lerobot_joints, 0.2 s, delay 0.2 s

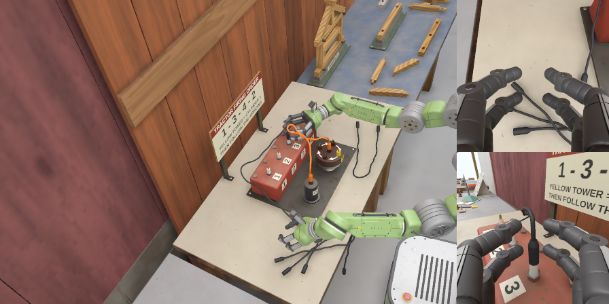R joints 10 16 31 43 106 -73 21, 729 -84 163, 62 79 -6, 79 -62 2, 25, tips 19 -20 147, 18 21 147, -18 20 147, -18 -21 147. L joints 30 -25 83 51 53 -91 75, 586 365 132, 66 -11 -74, -20 -98 -3, 26, tips 18 21 147, 18 -21 147, -18 -21 147, -18 21 147. Torso joints 685. Base. Camera 272 1081 1423, 38 -57 -73, -90 -39 -16
{"right_j1.pos": 9.7, "right_j2.pos": 16.0, "right_j3.pos": 31.1, "right_j4.pos": 43.3, "right_j5.pos": 106.2, "right_j6.pos": -72.6, "right_j7.pos": 21.1, "right_grip.pos": 20, "right_thumb_x.pos": 18.6, "right_thumb_y.pos": -20.3, "right_thumb_z.pos": 146.8, "right_index_x.pos": 18.4, "right_index_y.pos": 20.5, "right_index_z.pos": 146.8, "right_middle_x.pos": -18.4, "right_middle_y.pos": 20.5, "right_middle_z.pos": 146.9, "right_ring_x.pos": -18.4, "right_ring_y.pos": -20.7, "right_ring_z.pos": 147.1, "left_j1.pos": 30.2, "left_j2.pos": -25.3, "left_j3.pos": 83.5, "left_j4.pos": 51.0, "left_j5.pos": 53.2, "left_j6.pos": -90.6, "left_j7.pos": 75.4, "left_grip.pos": 21, "left_thumb_x.pos": 18.4, "left_thumb_y.pos": 20.9, "left_thumb_z.pos": 146.7, "left_index_x.pos": 18.4, "left_index_y.pos": -21.1, "left_index_z.pos": 146.7, "left_middle_x.pos": -18.4, "left_middle_y.pos": -21.1, "left_middle_z.pos": 146.7, "left_ring_x.pos": -18.4, "left_ring_y.pos": 21.1, "left_ring_z.pos": 146.7, "t1.pos": 685.3, "forward.pos": 0.0, "left.pos": 0.0, "turn_left.pos": 0.0}

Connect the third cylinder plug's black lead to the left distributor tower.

{"right_j1.pos": 13.5, "right_j2.pos": 10.7, "right_j3.pos": 34.9, "right_j4.pos": 47.7, "right_j5.pos": 106.8, "right_j6.pos": -77.6, "right_j7.pos": 25.6, "right_grip.pos": 21, "right_thumb_x.pos": 18.5, "right_thumb_y.pos": -21.2, "right_thumb_z.pos": 146.8, "right_index_x.pos": 18.4, "right_index_y.pos": 21.5, "right_index_z.pos": 146.8, "right_middle_x.pos": -18.4, "right_middle_y.pos": 21.4, "right_middle_z.pos": 146.9, "right_ring_x.pos": -18.4, "right_ring_y.pos": -20.7, "right_ring_z.pos": 146.1, "left_j1.pos": 16.1, "left_j2.pos": -14.8, "left_j3.pos": 82.4, "left_j4.pos": 38.8, "left_j5.pos": 45.4, "left_j6.pos": -99.7, "left_j7.pos": 85.8, "left_grip.pos": 21, "left_thumb_x.pos": 18.4, "left_thumb_y.pos": 20.9, "left_thumb_z.pos": 146.7, "left_index_x.pos": 18.4, "left_index_y.pos": -21.2, "left_index_z.pos": 147.0, "left_middle_x.pos": -18.4, "left_middle_y.pos": -21.2, "left_middle_z.pos": 147.0, "left_ring_x.pos": -18.4, "left_ring_y.pos": 21.2, "left_ring_z.pos": 147.0, "t1.pos": 685.3, "forward.pos": -0.2, "left.pos": -0.1, "turn_left.pos": 0.0}
